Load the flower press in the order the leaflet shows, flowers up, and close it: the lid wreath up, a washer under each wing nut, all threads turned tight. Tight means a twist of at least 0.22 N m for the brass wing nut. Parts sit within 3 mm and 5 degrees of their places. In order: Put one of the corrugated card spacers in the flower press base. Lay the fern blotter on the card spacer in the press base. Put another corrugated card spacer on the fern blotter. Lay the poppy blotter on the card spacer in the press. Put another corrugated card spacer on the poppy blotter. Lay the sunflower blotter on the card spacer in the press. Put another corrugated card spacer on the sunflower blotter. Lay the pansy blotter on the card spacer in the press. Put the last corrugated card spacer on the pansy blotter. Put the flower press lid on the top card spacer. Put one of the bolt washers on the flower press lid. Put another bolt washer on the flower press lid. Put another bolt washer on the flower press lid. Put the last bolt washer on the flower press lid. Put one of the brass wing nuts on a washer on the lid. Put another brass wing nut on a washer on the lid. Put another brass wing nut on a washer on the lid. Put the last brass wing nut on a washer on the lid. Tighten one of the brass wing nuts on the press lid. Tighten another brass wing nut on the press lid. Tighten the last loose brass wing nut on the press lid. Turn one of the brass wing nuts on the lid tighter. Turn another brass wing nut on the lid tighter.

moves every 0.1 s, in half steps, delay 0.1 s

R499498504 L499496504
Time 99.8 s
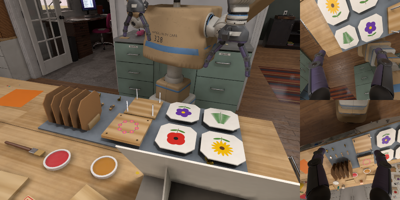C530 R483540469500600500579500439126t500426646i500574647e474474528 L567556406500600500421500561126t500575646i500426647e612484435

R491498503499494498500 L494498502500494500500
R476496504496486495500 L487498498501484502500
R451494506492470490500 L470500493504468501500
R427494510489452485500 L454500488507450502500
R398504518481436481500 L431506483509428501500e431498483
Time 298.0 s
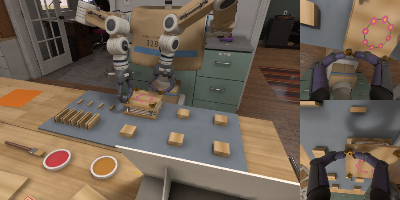C530 R474601425510599490543505590018t500482630i500517631e431517470 L511601444487599498402487511018t500518630i500483631e563497437

R501498504511620488500e504500499 L503496501484616497500
R501498504511622488500e502500499 L503496501484618497500
R501498502511614488500 L501498502486610496500
R501498502508574491500e504500499 L501498502490570497500
L501498502496528499500
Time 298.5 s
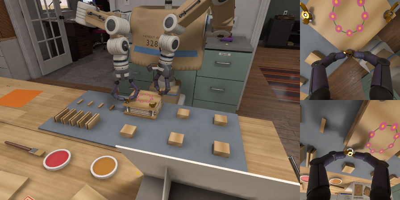C530 R473601425509599489600491502018t500482630i500517631e431518470 L511601444487599497462497592019t500518630i500483631e560492441

R501496504500504500500
Ri500499499 Li500501500
hold
R501498502498492501500 L501498504502492499500
R501498502495450504500 L501498502507450502500
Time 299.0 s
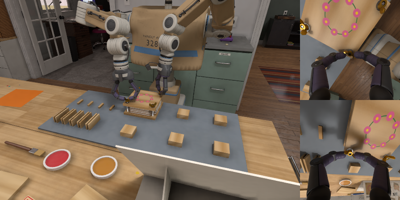C530 R473601425509599490599490490018t500482630i500517630e431517470 L511601444487599497473499596018t500518630i500483631e560492441

R500496500491406510500i500499500 L501496502512406504500
R502492499489384512500 L503492501516384503500e510512486
R503488501487380513500i500500501 L503490501516380503500e509510489
R501484502487380513500 L501486502516380503500e511510488
R501482504487380513500 L501482502516380503500e513508487
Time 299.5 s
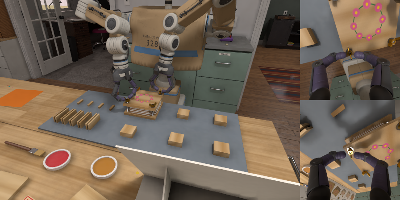C530 R473600425510599490569501572017t500483630i500516630e433512471 L511600444486599497408488538017t500517630i500483631e562494438

R501482502487380513500 L501484502516380503500e513510487
R501484502487380513500 L501486502516380503500e511512488
R501490502490382514500 L501490502516380503500e508514487
R501494502488380515500 L501494502516378503500e504514488
R501496502487380513500 L503498501516380505500
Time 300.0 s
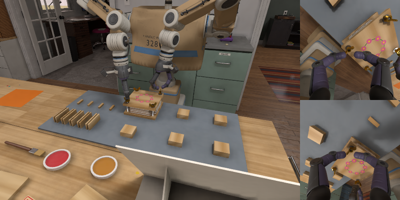C530 R473597425509599490477512597017t500483630i500517631e436504473 L511597444486599497420487442017t500517630i500483631e565497435

R501496504489376512500 L501498502516378505500
R501496502489380512500e506496500 L501498502516380503500
R501498502487378513500e501504497 L501500502518378502500
R501504502487380513500e499508496 L501504502516380503500
R501508502487380513500e501510496 L501506502516378503500
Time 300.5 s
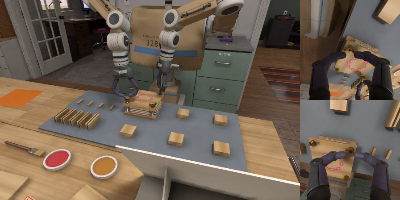C530 R473597425509599490401510509017t500483630i500517631e439500474 L511597444486599497528501404017t500517630i500483631e567502432

R501512502489380512500e503508495 L501512502516380503500
R501516502491394511500 L501516502514394504500
R501512502499478503500 L501512502503476501500
R501508504506566492500 L501508504491562499500e499496503
R501502504509612489500 L501502504486608496500e498486507
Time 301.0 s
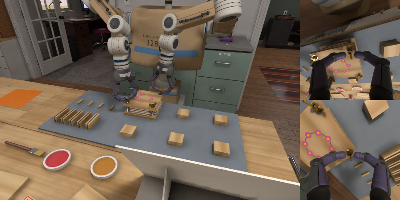C530 R474600425509599490415502448017t500483630i500517631e440502473 L511600444486599496580509441017t500517630i500483631e566508430

R501498502511622488500 L501498502484618497500
R501496502511620488500 L501498502484616497500e499482509
R501498502513622487500 L501498502484618497500
R499498503511620488500 L501498502484616497500
R501498502511622488500 L501498502484616497500
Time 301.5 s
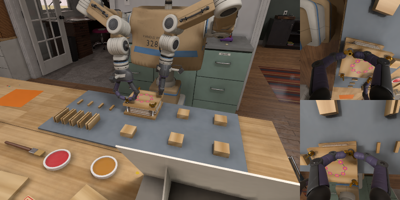C530 R474601425509599490416513553018t500482630i500517631e435509471 L511601444486599497487495401018t500518630i500483631e565503432

R501498502513622487500 L501498502484618497500i500499500e494480513
R501498502513622487500e496520495 L501496502482618498500
R501500502511620488500i500500499 L501496502482616498500
R501498502511622488500 L503498501484618497500
R501498502513622487500e496522495 L501498502484618497500i500501499
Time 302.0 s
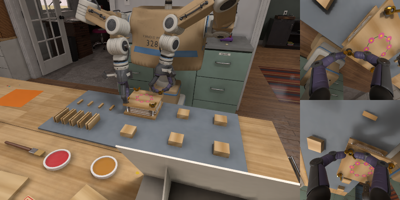C530 R473601425510599490512509599018t500482630i500517631e432515470 L511601444486599497407486466019t500518630i500482631e564498435

R501498502513620487500e501508497 L501498502484616497500
R501498504511618488500e504502499 L501496502484614497500
R503496503511620488500i500499499e504500499 L503496501484616497500
R503496501513624487500e501504497 L503496501482618498500
R501498502511606488500e506500498 L501498502484602497500
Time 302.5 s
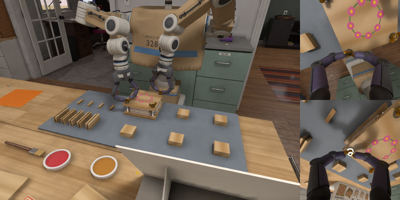C530 R473601425509599489594495534019t500482630i500518630e432517470 L511601444487599498425492566019t500518630i500482630e562494439

R501498502501524497500i500498499 L501498502497522499500
R501496502494436506500i500498500 L501496502510434503500i500502500
R501492502489388512500 L503494501516388505500i500501500e511514484
R503488501487378513500i500500501 L503492501516378503500
R501484504487378513500 L501484502516378503500
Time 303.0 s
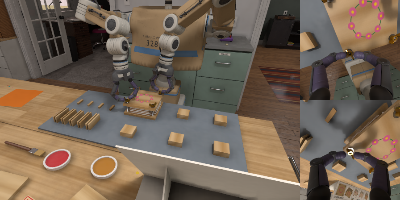C530 R473600424510599490584498555017t500483630i500516630e432514471 L511600444486599498411489545017t500517630i500484630e562494439

R501482504489378512500 L501482502516380503500
R501482502490378514500 L501484504518378504500i500499500e513510487
R500484500487378513500 L501486502516378505500e509508490
R501490502487378513500 L503490501516378503500e507512489
R501494504487378513500 L501494502518378502500e504518488
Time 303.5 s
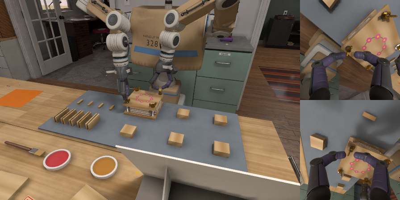C530 R473597424510599490488511599017t500483630i500516631e435506472 L511597444486599497421487440018t500517630i500483630e565496436

R501496504487378513500 L501496502518376502500
R501496502487380513500 L501498502516378503500
R501498502487378513500e511492501 L501498502516378503500
R501500502489378512500e504500499 L501500502516378503500
R501502502489380512500e501508496 L501504502516380503500
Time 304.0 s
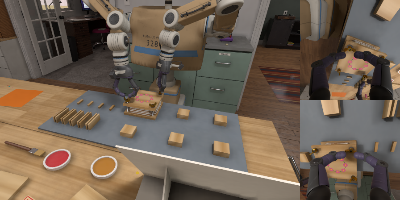C530 R474597425509599490406512531017t500483630i500516631e439500474 L511597444486599497521500402018t500517630i500483630e566501433

R501506502487378513500e501508496 L501508502516378505500
R501512502487380513500e500512494 L501512502516380505500
R501516502489394512500e504512492 L501514502514394504500
R501512502499476503500e499518492 L501512502504474501500
R501508502506568492500e489522493 L501508502491564499500
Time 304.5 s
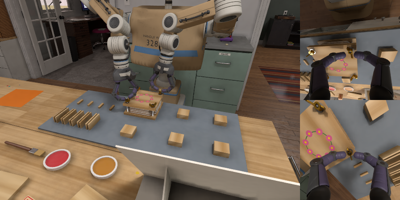C530 R473600425509599490423500437017t500483630i500516631e439502473 L511600444486599497593512465018t500517630i500483630e566507430

R501502502511614488500e485528492 L501504504484610497500
R501498504511620488500 L501498504484616497500
R501498502511620488500 L503496501484616497500e496480512
R501498502511622488500 L501498502484618497500
R499498503513620487500 L501498502484616497500
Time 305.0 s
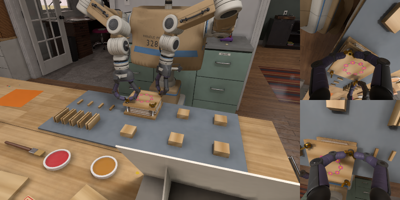C530 R474601425509599490406512532018t500482630i500517631e436508471 L511601444486599497523500403019t500518630i500482630e565504431

R499498503513622487500 L501498502484618497500
R501498502513622487500i500501500 L501496502482618498500i500501501e494482513
R501498502511622488500e498520494 L501496502482616498500
R501498502511622488500 L501498502482616498500
R501498502513620487500 L501498502484616497500
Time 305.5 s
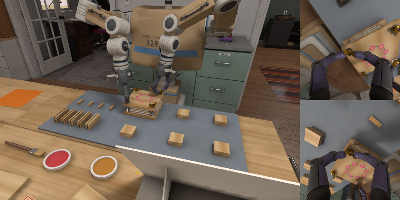C530 R473601425510599490489511599019t500482630i500518631e432515470 L511601444486599497426488434019t500518630i500482631e564499434

R501498502513620487500i500499499e499518496 L501498502484618495500
R501498504511618488500e504504499 L501498502484616497500i500501499
R501498504511620488500e504498499 L503496501484616497500e492484515
R503496501513622487500 L503496501484616497500
R503496501513622487500e503504497 L501498502482616498500
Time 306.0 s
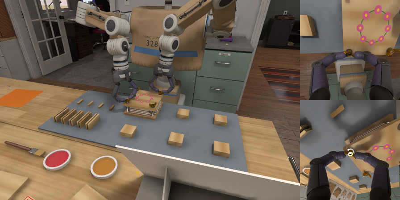C530 R473601425509599489584498554019t500482630i500518631e431517470 L511601444487599498407489536019t500518630i500483631e562496438

R501498502511614488500i500498499 L501498502484608497500i500502499
R501498502506570492500 L501498502491568499500
R501498502503528497500e502502499 L501498502497528499500
hold
Ri500498500
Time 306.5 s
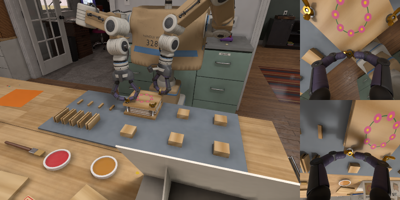C530 R474601425510599490599489491018t500482630i500517630e431519470 L511601444487599498446495584018t500518630i500483631e560493440

hold
R501498502498492501500 L501498502501492502500t500499499
R501498502496452506500 L501498502507450502500e504502494
R501496502491406510500 L501496502513406502500
R501492502489382512500 L503492501516384503500i500499500
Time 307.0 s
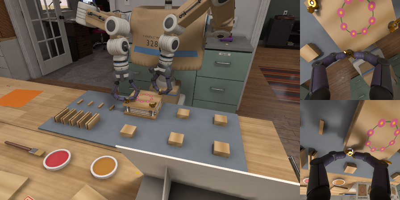C530 R473601425509599490599492515017t500483630i500516630e432518470 L511601444487599498427492568016t500517629i500484630e561493440

R501490502487380513500i500501500 L503490501516380503500t500501500
R501484502487380513500e513466506 L503486501516378503500t500501501
R501482502487378513500e515462508 L501484502516378503500e509506490
R501482504487378513500 L501482502516378503500e508504493
R501484502489380512500 L501486502516380503500e509510489
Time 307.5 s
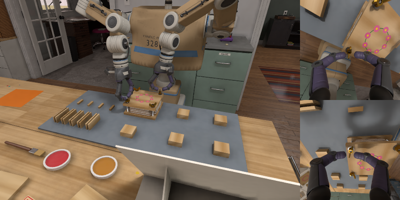C530 R473598424510599490531507595017t500483630i500517631e434509471 L511598444486599498407486465018t500518630i500483630e564496437

R501490502490380514500 L501492502516380503500e508516487
R501494502487378513500 L501494502516378503500e504518488
R501496502487380513500 L501496502516380503500
R501496502487380513500 L501498504516380505500
R501496502489380512500e509492501 L501498502516380505500e502518489
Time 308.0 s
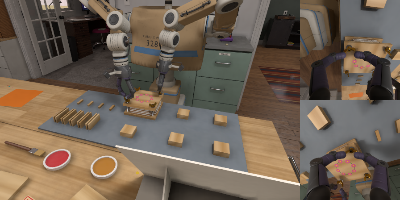C530 R473597424509599490428513568017t500483630i500517631e438502473 L511597444486599497492496400018t500518630i500483630e566499434

R501498502489380512500e501502497 L501500502516380503500
R501504504487380513500e499504498 L501504502518380502500
R501508504487380513500e499510496 L499508504518378504500
R501512502487378513500e500514494 L501512502516378503500
R500514500491396510500e504510494 L500514500513396502500
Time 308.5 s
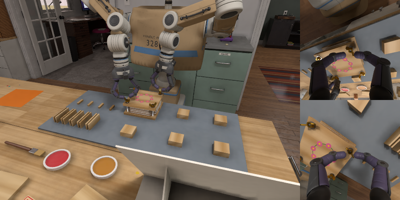C530 R474598425509599490407505464017t500483630i500517631e439501474 L511598444486599497586510449018t500518630i500483630e566505431

R501512502499478503500 L501512502503476501500
R501506504506566494500 L501508504491562499500
R501502504511612488500 L501502504484608497500e497486505
R499500503511622488500 L501500502484618497500
R501498502511624488500 L501498502484620497500
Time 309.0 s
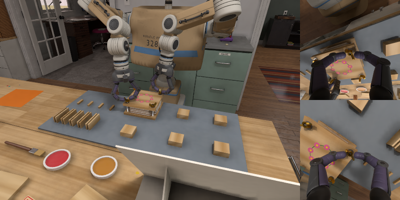C530 R474601425509599490401508488017t500483630i500517631e438505472 L511601444486599497572508431018t500518630i500483630e565507430

R501498502511620488500 L501498502484616497500e497482510
R500498500513622487500 L500496500482618498500
R501498502513622487500 L501496502484618497500
R501498502511622488500 L501498502484616497500
R499498503511622488500e494520496 L501498502484618497500t500499499i500501500e494482513
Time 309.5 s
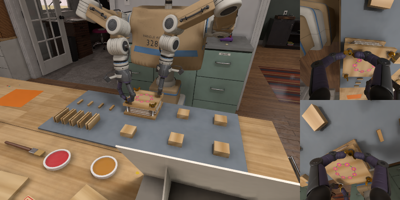C530 R474601425509599490446513583018t500483630i500517631e434512471 L511601444486599498475494403019t500518631i500483630e565502432

R499498503513622487500 L501496502482620498500
R501498502513622487500 L501496502482618498500
R501500502513622487500e501520496 L501498502484616497500i500501500
R501498502511620488500e501510497 L501498502484616497500
R503496501511620488500i500499500e504500499 L503498501484616497500t500499500
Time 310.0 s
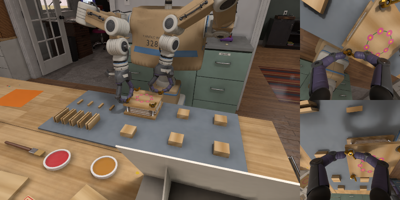C530 R473601425510599490544505590018t500483630i500517631e432518470 L511601444486599498406486468019t500518630i500482631e563498436

R503498503511620488500e504500499 L503496501482616498500
R503498501513622487500e504500499 L503498501482618498500t500499500
R503496501511606488500 L501498502486600496500i500502500
R503496501501526497500 L501496502497522499500e495496504
R501496502494434506500 L501496502510434503500i500502499
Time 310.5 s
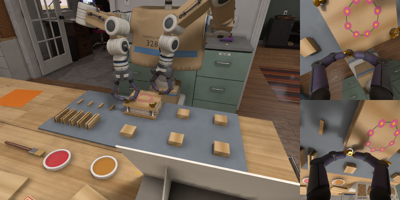C530 R474601425510599490600491502018t500482630i500517631e432518470 L511601444487599497426492567018t500517630i500483631e561494440

R501492502489386512500e510474503 L503494501516388503500i500501499
R501490502487378513500e510476503 L503490501516378503500i500499499
R501484504487380513500e508472506 L501486502516380503500t500501500i500499500
R501482504487378513500 L501482504516376505500
R501482502490378514500 L501482502516378503500e511508490
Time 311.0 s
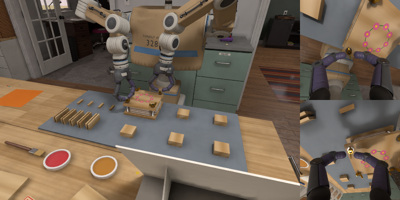C530 R473599425510599489551504586017t500483630i500517631e433512471 L511599444486599498405486472017t500517630i500483630e563496437

R501484502490380514500 L501486502516380503500e508508491
R501490502487380513500 L501492502516380503500e505512490
R501494502487380513500 L503496501516380503500e504516488
R501496502489380512500 L501496502516380503500
R501496502489378512500 L501496502518376504500
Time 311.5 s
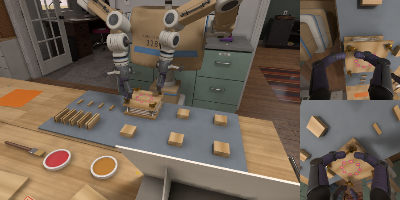C530 R473597424509599490445513583017t500483630i500517631e437504473 L511597444486599497483495402018t500518630i500483630e566498434

R501498502487378513500 L501498502516378505500e502520489
R501498502487380513500e506496500 L501500502516380503500
R501502504489380512500e501506497 L501504504516380503500
R501508502489380512500e499510496 L501508502516380503500
R501512502487378513500e505506496 L501512502516378505500
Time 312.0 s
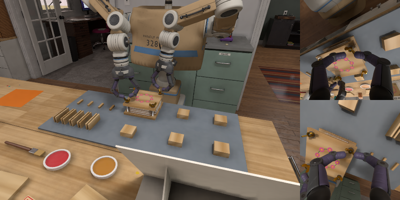C530 R473598425509599490401508486017t500483630i500517631e439501474 L511598444487599496581509442018t500518630i500483630e566503431

R501514502489394510500 L501514502514394504500
R501512502499476503500 L501514502504474501500
R501508502506566494500 L499508503491562499500e496498501
R501504502511612488500 L501502502484606497500e498482507
R499500503511622488500 L501498502484618497500
